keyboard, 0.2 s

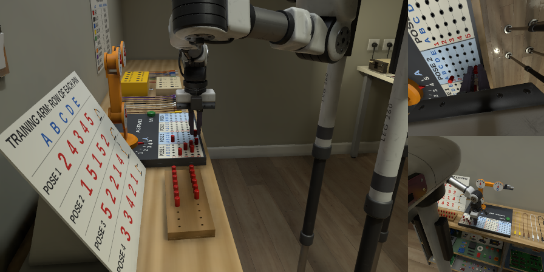R -22 376 981, 0 100 1, 99 0 11, 10. Camera 430, 0 37 93, 100 -1 0

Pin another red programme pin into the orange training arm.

> f9 x10
